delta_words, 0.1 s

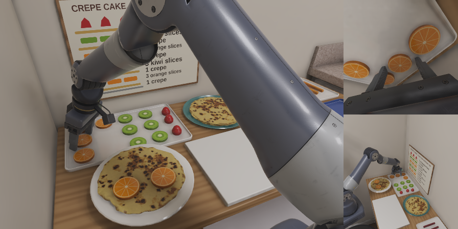R -275 417 530, -33 94 8, -24 0 -97, 71. Base. Camera 437, 0 53 85, 100 1 0

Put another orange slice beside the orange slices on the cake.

R right 0 tipaway 0 open 1 B500500500
